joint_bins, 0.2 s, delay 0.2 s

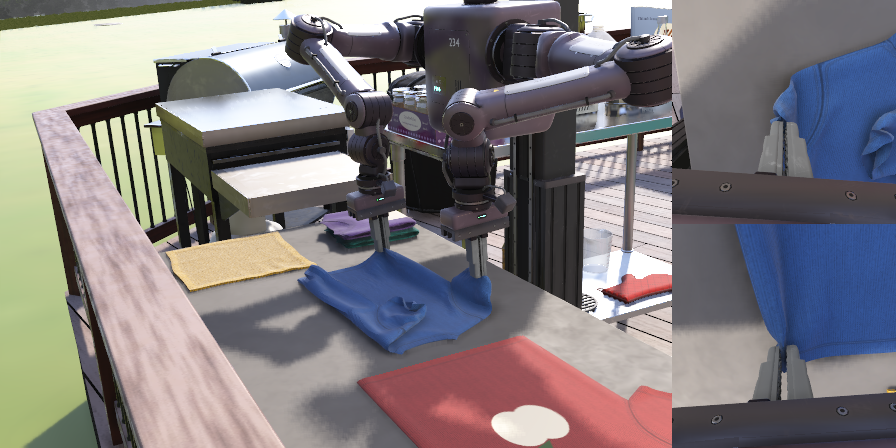R joints 99 -2 -115 100 -62 9 101, 341 64 847, -8 0 -100, 100 0 -8, 5. L joints 96 89 -112 133 -80 -9 43, 285 338 869, -5 0 -100, 100 0 -5, 2. Torso joints 718. Base. Camera 987 1435 1375, -35 -89 -30, -92 39 -7

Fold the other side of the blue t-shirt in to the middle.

126 130 127 121 129 135 120 15 133 112 125 112 124 140 128 0 132 128 128 128
